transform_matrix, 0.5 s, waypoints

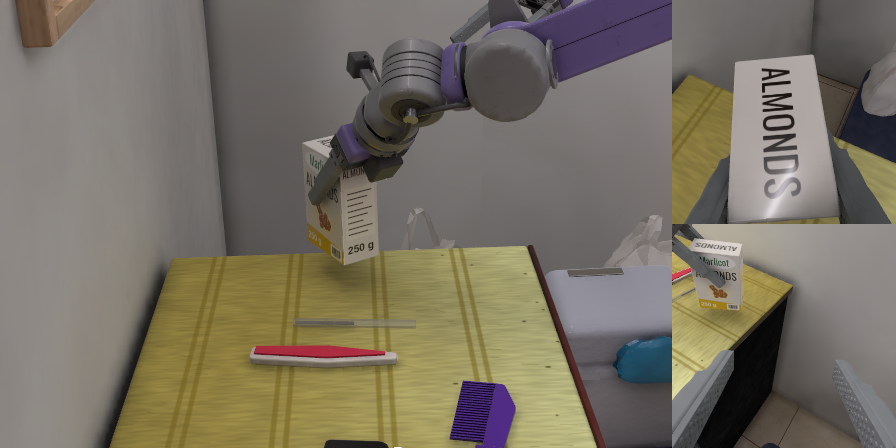R 400 -366 221, 78 37 -51, 45 -89 5, 80. L 592 -123 117, 36 -60 -72, -86 -51 0, 50. Camera 563 1099 618, 3 -91 -41, -100 -1 -4
right matrix: 0.432 0.454 0.779 0.400 0.265 -0.890 0.371 -0.366 0.862 0.046 -0.505 0.221; gripper: 0.080
left matrix: 0.369 -0.859 0.355 0.592 -0.619 -0.513 -0.595 -0.123 0.693 0.000 -0.721 0.117; gripper: 0.050

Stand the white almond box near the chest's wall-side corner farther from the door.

left matrix: 0.629 -0.483 0.608 0.737 -0.347 -0.875 -0.337 -0.084 0.695 0.001 -0.719 0.113; gripper: 0.047
